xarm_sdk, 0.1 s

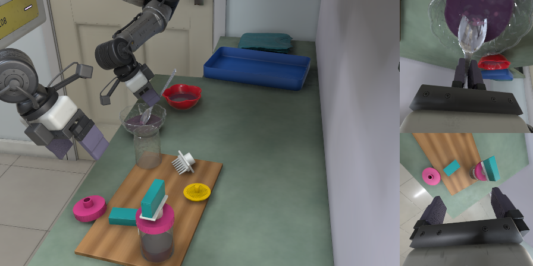R 406 -386 247, 42 21 -88, 87 -37 33, 94. L 401 81 109, 47 27 -84, -50 87 0, 10. Base. Camera 745 -1005 690, -16 84 -53, 98 18 -1
right.set_servo_cartesian([406.5, -385.7, 246.8, 159.4, -19.7, 74.5])
right.set_gripper_position(850)
left.set_servo_cartesian([400.6, 80.8, 108.7, -179.9, 32.5, -150.1])
left.set_gripper_position(92)
base.move(0.0, 0.0, 0.0)

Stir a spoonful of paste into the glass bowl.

right.set_servo_cartesian([406.7, -385.0, 246.9, 159.4, -19.8, 74.5])
left.set_servo_cartesian([426.5, 82.8, 109.7, -179.9, 32.5, -150.1])
left.set_gripper_position(2)
base.move(0.2, -0.1, 0.0)
